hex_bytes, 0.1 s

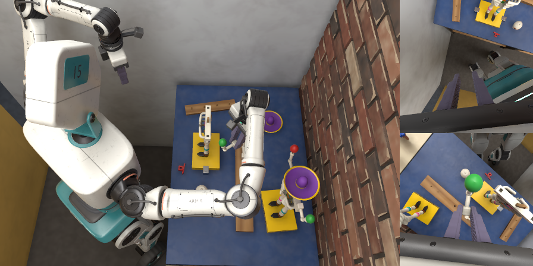R 139 1154 531, -15 99 -8, -52 0 86, 19. L -254 1017 717, 0 100 -1, 39 0 -92, 30. Base. Camera 1474, 1 90 44, 100 -1 0

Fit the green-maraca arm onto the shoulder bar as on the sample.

82983C7B982E801715FFF800800800800800800C48800800800
